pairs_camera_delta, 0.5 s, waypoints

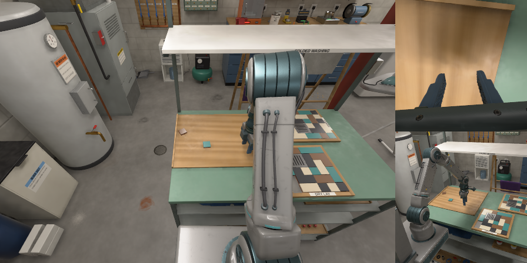R 239 74 829, 0 69 72, 20 71 -68, 48. Base. Camera 717, 0 -69 -72

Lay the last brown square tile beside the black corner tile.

position x=-185 y=-63 z=+60 rotation rx=+0.1 ry=-6.8 rz=-7.0 | base forward=+0 left=+0 turn_left=+0.0
